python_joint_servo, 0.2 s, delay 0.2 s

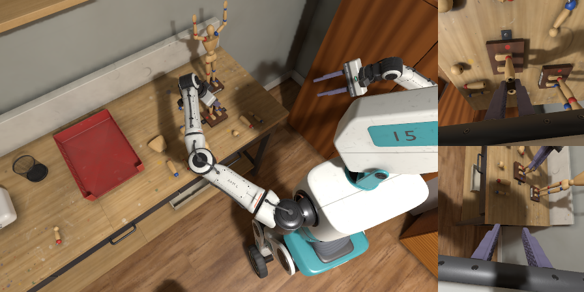R joints 90 64 -59 121 95 -72 -44, 476 -157 225, 50 50 -71, 79 8 61, 50. L joints 89 37 -73 53 104 -85 -54, 640 240 100, 16 -47 -87, 94 34 0, 19. Torso joints 319. Base. Camera -29 505 1040, 43 -19 -88, -36 -93 2
right.servo_j([1.569, 1.114, -1.036, 2.120, 1.655, -1.264, -0.770])
right.gripper.move(0.050)
left.servo_j([1.547, 0.653, -1.266, 0.924, 1.812, -1.490, -0.951])
left.gripper.move(0.019)
torso.move(0.319)
base.move(0.000, 0.000, 0.000)

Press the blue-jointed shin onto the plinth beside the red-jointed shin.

left.servo_j([1.538, 0.654, -1.266, 0.926, 1.810, -1.484, -0.953])
left.gripper.move(0.000)
